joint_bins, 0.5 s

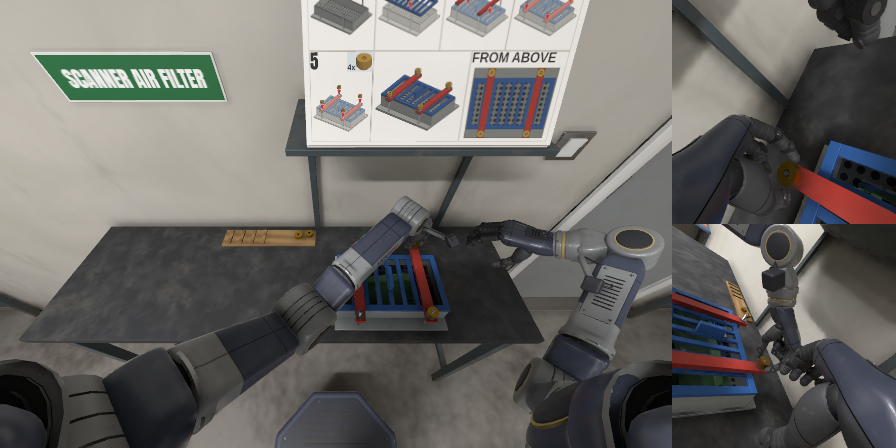R joints 63 38 -21 78 76 -106 -73, 453 -378 181, 21 31 -93, 53 76 38, 65, tips 15 7 124, 21 86 126, 4 87 125, -12 87 122, -28 89 109. L joints -41 56 -8 40 1 -59 10, 547 -242 99, 0 0 -100, -79 62 0, 10, tips 1 -29 124, 30 -62 125, 6 -45 69, -10 -42 62, -22 -41 56. Torso joints 686. Base. Head 0 49. Camera 112 -3 685, 66 0 -75, 0 -100 0

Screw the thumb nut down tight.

128 128 128 128 128 128 128 171 128 128 128 128 128 128 128 128 128 128 128 128 128 128 128 128 128 128 128 128 128 128 0 137 121 127 121 135 127 128 128 128 128 128 128 128 128 128 128 128 128 128 128 128
